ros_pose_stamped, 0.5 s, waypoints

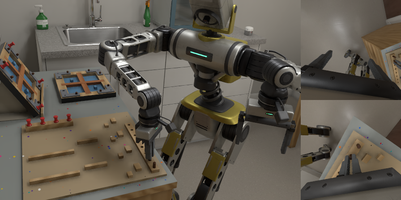R 422 53 44, -3 7 -100, 95 31 0, 9. L 330 370 204, 0 0 -100, 42 -91 0, 110. Base. Camera 1069 597 671, -68 -58 -45, -67 74 6
right_pose: {position: {x: 0.4218, y: 0.0528, z: 0.0440}, orientation: {x: -0.585, y: -0.810, z: -0.019, w: 0.029}}
right_gripper: {position: 0.0085}
left_pose: {position: {x: 0.3297, y: 0.3697, z: 0.2040}, orientation: {x: -0.976, y: -0.217, z: 0.001, w: 0.000}}
left_gripper: {position: 0.1100}
base: {forward: 0.0000, left: 0.0000, turn_left: 0.000}

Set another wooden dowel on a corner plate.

right_pose: {position: {x: 0.4217, y: 0.0482, z: 0.0688}, orientation: {x: -0.590, y: -0.806, z: -0.019, w: 0.029}}
right_gripper: {position: 0.0000}
left_pose: {position: {x: 0.3295, y: 0.3694, z: 0.2039}, orientation: {x: -0.976, y: -0.217, z: 0.001, w: 0.000}}
base: {forward: -0.0001, left: 0.0000, turn_left: 0.000}
